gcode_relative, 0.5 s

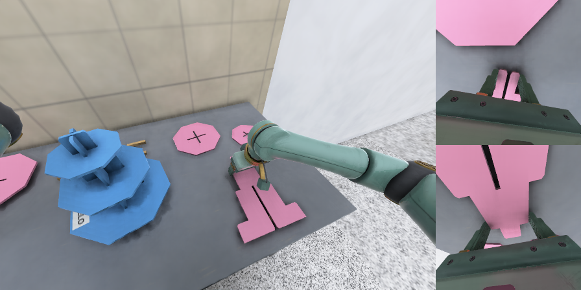R 494 -87 24, 31 13 -94, -36 93 1, 81. L 275 644 26, 6 5 -100, 16 -99 -4, 43. Base. Head 0 46. Camera 176 0 465, 70 0 -72, 0 -100 0

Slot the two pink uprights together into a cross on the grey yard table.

T1 G91 G1 X-0.5 Y-0.4 Z34.3 A0.0 B0.0 C0.0 S71.3
T2 G91 G1 X0.4 Y0.4 Z34.8 A0.0 B0.0 C0.0 S33.4
